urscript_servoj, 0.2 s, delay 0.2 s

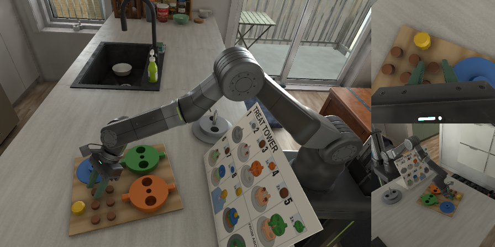R joints -6 63 49 31 42 -56, 819 102 33, 42 40 -82, 69 -73 0, 38. Torso joints 527. Base. Camera 559 536 697, -3 -76 -65, -100 0 5
servoj([-0.1046, 1.1066, 0.8617, 0.5445, 0.7415, -0.9809])
rq_move(167)
set_torso([0.527])
set_base([0.000, 0.000, 0.0000])

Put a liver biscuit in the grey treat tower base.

servoj([-0.1051, 1.1061, 0.8626, 0.5436, 0.7419, -0.9797])
rq_move(196)
